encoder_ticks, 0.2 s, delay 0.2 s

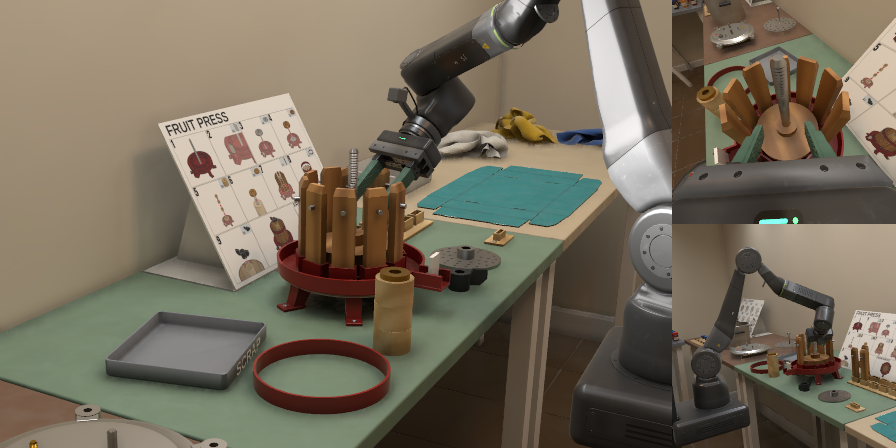R joints 22 35 82 54 75 67, 552 -53 164, 26 74 -62, 94 -34 0, 58. Torso joints 378. Base. Camera -51 1274 542, 43 -86 -28, -89 -45 2
2300,2448,2978,2663,2906,2814,58,378,0,0,2048

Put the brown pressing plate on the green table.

2267,2480,2980,2684,2872,2796,58,378,0,0,2048
